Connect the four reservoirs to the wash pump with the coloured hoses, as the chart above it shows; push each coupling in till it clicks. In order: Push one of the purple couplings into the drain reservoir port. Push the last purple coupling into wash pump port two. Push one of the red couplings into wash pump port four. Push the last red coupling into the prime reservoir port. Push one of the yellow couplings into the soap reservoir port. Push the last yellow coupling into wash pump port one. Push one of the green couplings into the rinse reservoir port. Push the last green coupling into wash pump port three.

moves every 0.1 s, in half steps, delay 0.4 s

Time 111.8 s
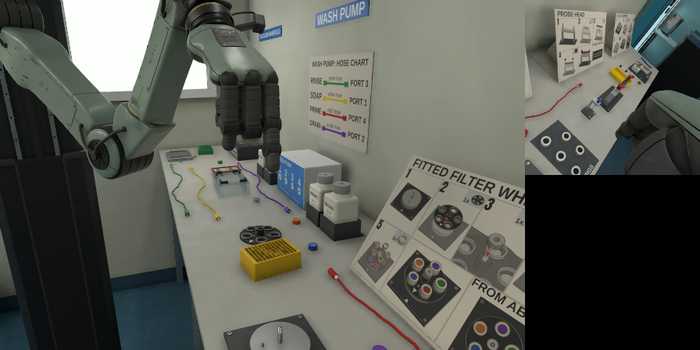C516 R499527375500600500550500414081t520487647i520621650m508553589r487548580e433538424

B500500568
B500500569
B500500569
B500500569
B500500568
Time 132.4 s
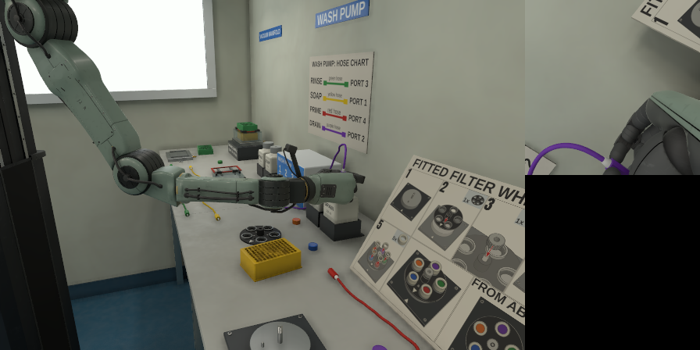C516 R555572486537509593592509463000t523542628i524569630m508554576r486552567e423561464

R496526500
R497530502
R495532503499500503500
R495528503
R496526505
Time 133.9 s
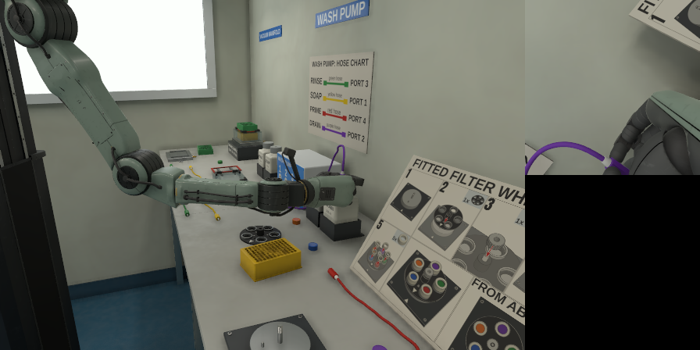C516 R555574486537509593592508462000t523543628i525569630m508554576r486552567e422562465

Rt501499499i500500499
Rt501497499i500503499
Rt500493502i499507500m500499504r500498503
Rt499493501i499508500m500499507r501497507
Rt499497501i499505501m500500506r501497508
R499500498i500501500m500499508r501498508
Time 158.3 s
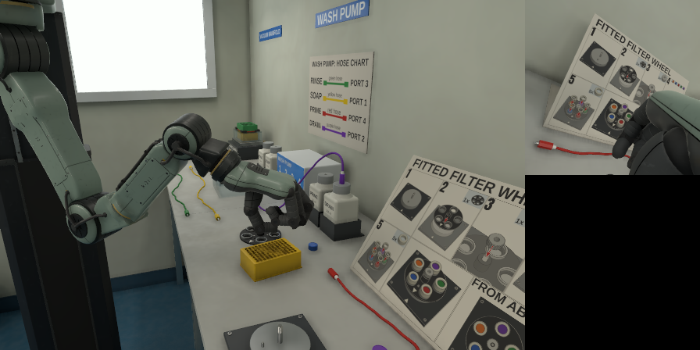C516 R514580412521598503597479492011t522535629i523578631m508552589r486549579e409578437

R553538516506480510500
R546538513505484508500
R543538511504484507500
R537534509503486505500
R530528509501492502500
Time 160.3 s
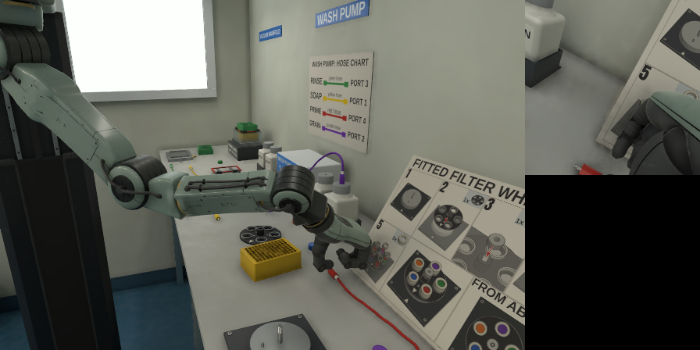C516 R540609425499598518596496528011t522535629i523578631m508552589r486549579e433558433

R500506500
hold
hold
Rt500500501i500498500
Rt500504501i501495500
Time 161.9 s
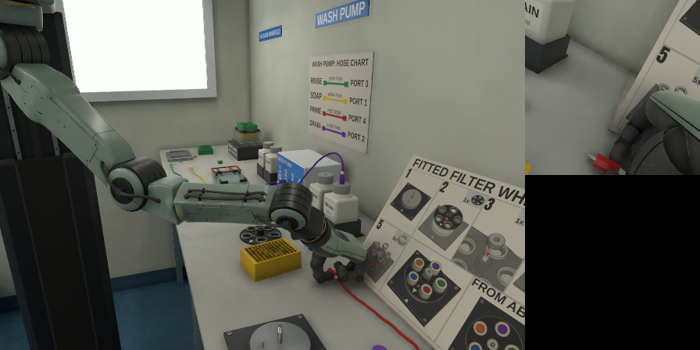C516 R539616426499598518596496528002t523539628i525569631m508552589r486549579e432559433

Rm500500496r500500497
Ri501490495m500500496r500501497
Rm500500496r500501497
R498492504498500494500
R495478508496500491500m500501497r500501497
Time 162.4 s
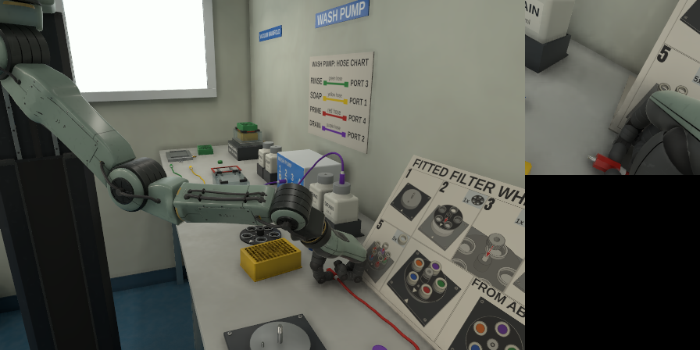C516 R539617426499598518596496528000t522541627i525568630m508552583r486549574e432560433

R493460514496500486500t502509497i502491496r500501497
R489442519494502480500t502510496i502490495m500501498
R483434530496506479500t502509496r500501499
R482428538498508482500t502510496
R479426549501508487500
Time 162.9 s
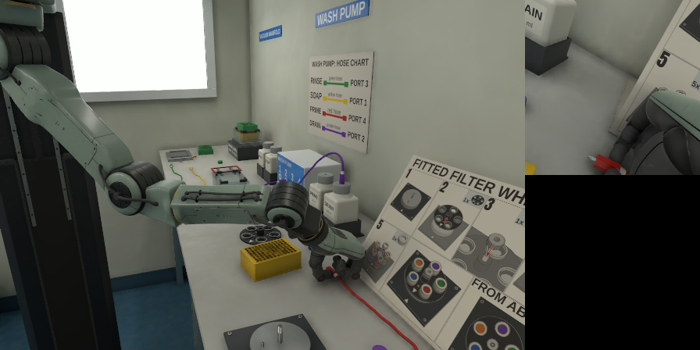C516 R539613427504599516596492528001t522541627i525568630m508553577r486550569e427565436

R477426560506510491500
R474432571508514495500
R471442581512516500500
R470452586515514505500
R467464590517514508500
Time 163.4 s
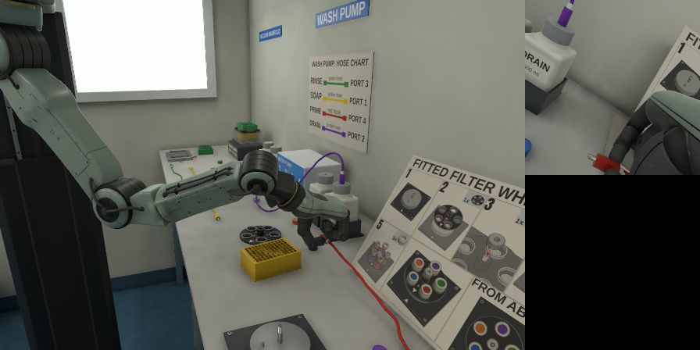C516 R535594438521597513595476522001t523541628i525568630m508554576r486551568e417575444

R468474594518514510500
R469484596519514511500
R467488597518514512500
R467492597517514515500
R467496597517516515500
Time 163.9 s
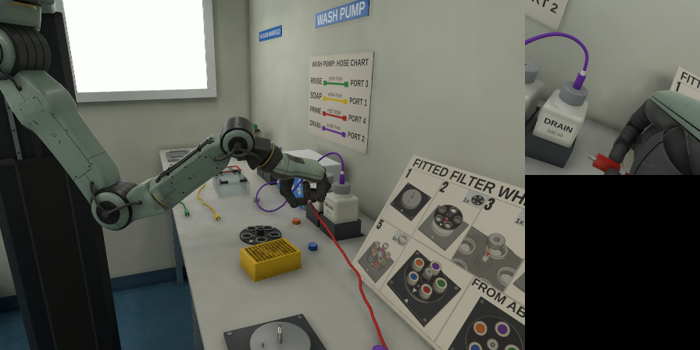C516 R527581458522595520597476506001t523541628i525568630m508554576r486551568e413578452

R467496597517516515500
R467496597517516515500
R467496597517516515500
R466498595514516515500
R466496595514518515500
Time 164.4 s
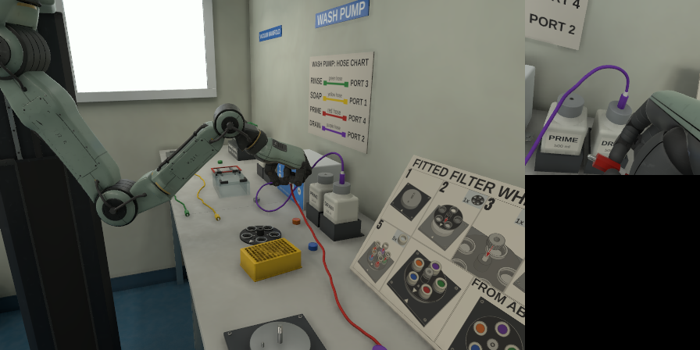C516 R517578488515593535599489487001t523541628i525568630m508554576r486551568e409581464

R465494597514518515500
R463494598514518515500
R463494590513520513500
R463494579510520512500
R468492561509516511500
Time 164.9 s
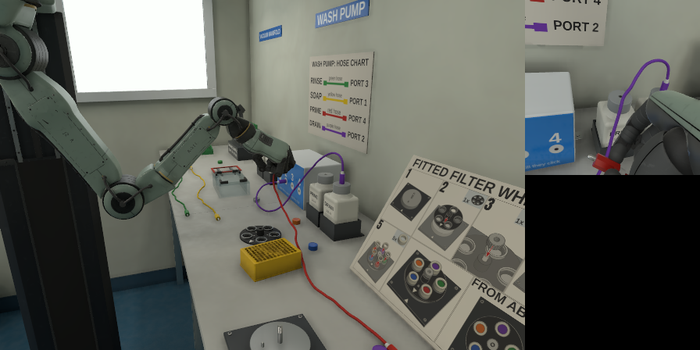C516 R509577513509589545596505471001t523541628i525568630m508554576r486551568e408580473

R477492541509510506500
R486496523505506504500
R494498509t502509497i502491495
Rt502505499i501494497r500501499
Rt501503499i500496498
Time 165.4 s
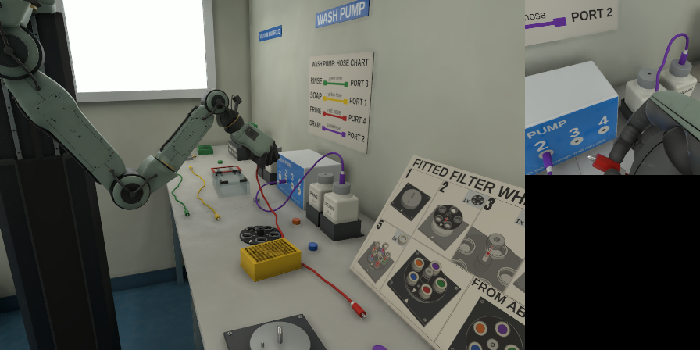C516 R498575537509584554587520455001t523541628i525568630m508554576r486551568e407578485

hold
Rt501504498
hold
hold
hold
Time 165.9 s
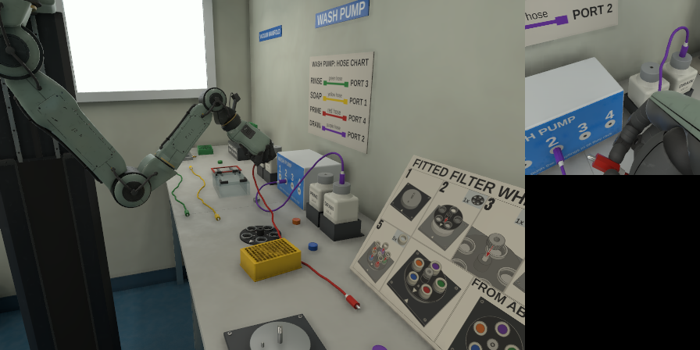C516 R497575539509583555586522454002t523540628i525568630m508554576r486552567e407578486

hold
hold
R493498497502506499500
R487494494504512500500
R480492487508520502500
R476492477511528502500
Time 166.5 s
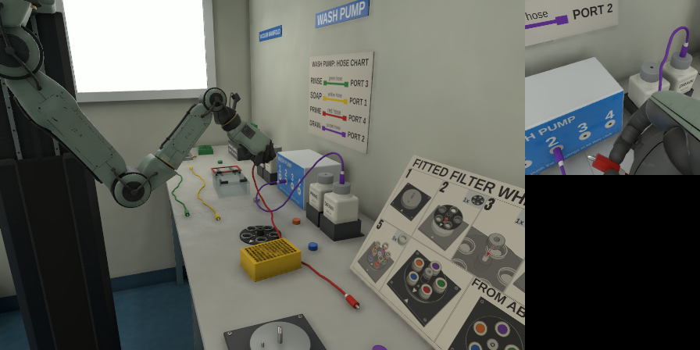C516 R497575539508583555586522454002t523540628i524568630m508554576r486552567e407578486

R481498467510534505500t501505498i501495497
R491508460508538509500t501507498i501494497r500499501
R508522464503540512500t501508497i501493496
R522538472499538517500t502509496i502492496
R536550482494534523500t502510496i502491495
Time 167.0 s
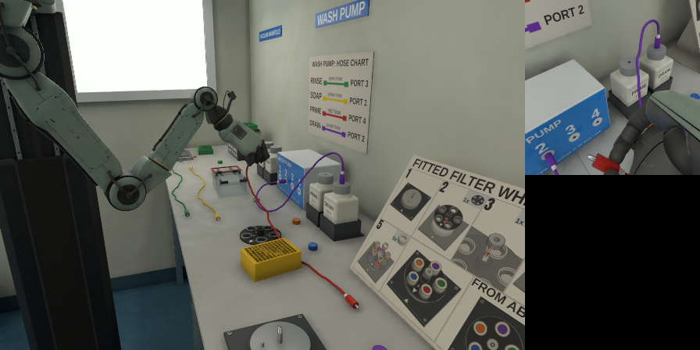C516 R493573534520579558574527438002t523540628i525568630m508554576r486552567e402581485

R547556491488530526500t502511495i502490494
R548552500487524525500
R545544504486518523500t502511495i502489494
R542540506486514523500i502489495
R539534508486510523500
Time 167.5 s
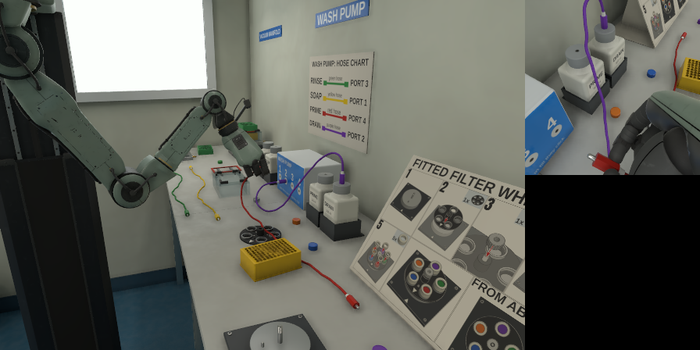C516 R498583527525583550546536419001t523541628i525568630m508554576r486551568e406579486

R537530509488506522500
R530522507490504518500
R522516505491504513500
R511508502494502506500
hold
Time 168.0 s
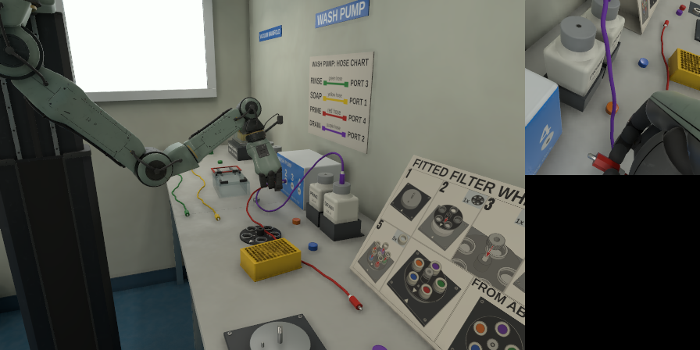C516 R510595528511593536525533409001t523541628i525567630m508554576r486551568e421566494

R500498500500500500500t501510496i502491495
Rt501506498i501494497r500501499
R500500500t501505499i501495498
hold
hold
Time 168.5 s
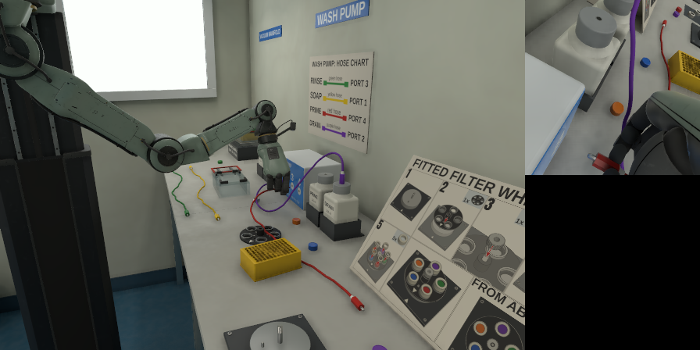C516 R514598529503595531521530407001t523541628i525567631m508554576r486551568e429557498

Rt501506497
hold
hold
hold
hold
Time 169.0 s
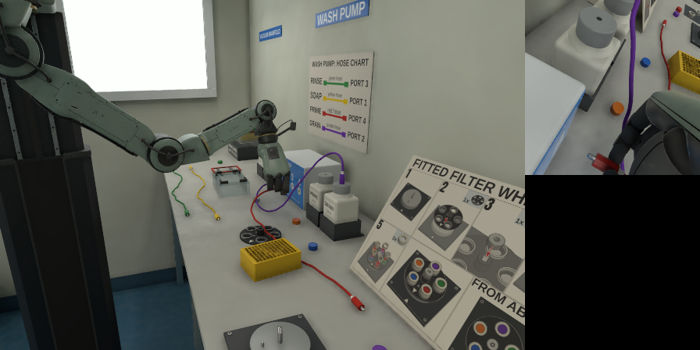C516 R514598529503595531521530407002t523540629i525568631m508554576r486552567e429557498

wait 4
R506504501502498499500
R511510502
R518514505501496497500
R524516508501494494500
R524514508i501494497
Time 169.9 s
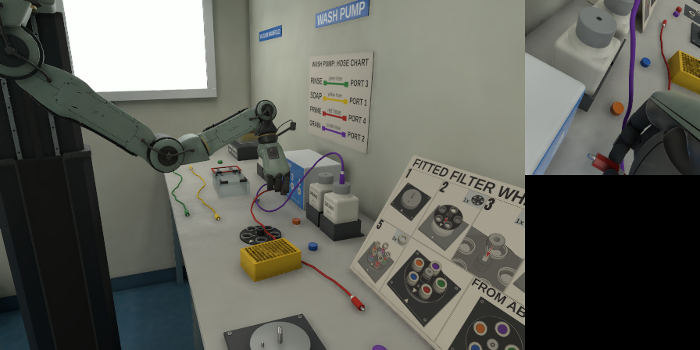C516 R514599529503595532521531407002t523540629i525568631m508554576r486552567e429557498

R520508506501498497500t501507497i501493496r500499501
R517502504501498497500t501509496i502492495
R512500504t501507497i502493496
R509500503t501505498i501495498
R509502503
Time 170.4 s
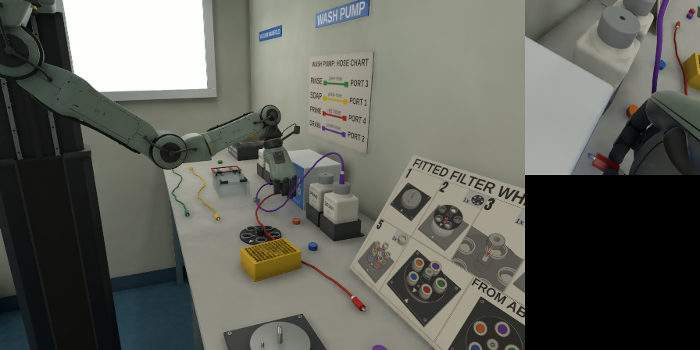C516 R520603531504594533525531408002t523540629i524568631m508554576r486552567e431554499

R508500502
R508498502t501507497i501493496
Rt501508497i501492496
Rt502509496i502491495
Rt502510496i502490495
